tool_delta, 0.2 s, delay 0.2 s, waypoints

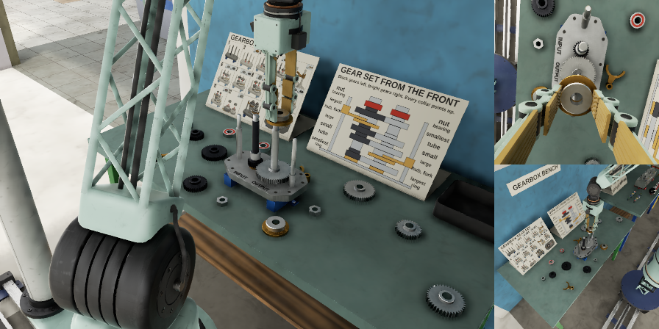R 85 518 1048, 1 100 -1, 69 0 73, 50. Camera 798, 0 55 83, 100 0 0

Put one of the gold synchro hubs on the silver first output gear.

R509500504499501500491
